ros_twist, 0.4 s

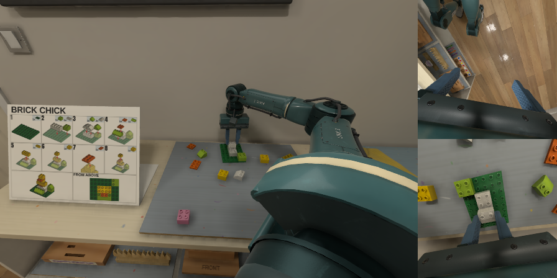R 402 -578 61, -1 1 -100, 73 69 0, 31. L 282 306 277, 0 0 -100, 0 100 0, 110. Base. Head -49 32. Camera 88 -67 444, 56 -64 -53, -75 -66 0

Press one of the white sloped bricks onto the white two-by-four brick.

right_twist: {linear: {x: 0.001, y: 0.000, z: -0.021}, angular: {x: 0.00, y: 0.00, z: 0.00}}
right_gripper: {position: 0.000}
left_twist: {linear: {x: 0.000, y: 0.000, z: 0.000}, angular: {x: 0.00, y: 0.00, z: 0.00}}
left_gripper: {position: 0.110}
cmd_vel: {linear: {x: 0.000, y: 0.000}, angular: {z: 0.000}}
head: {pan: 0.00, tilt: 0.00}
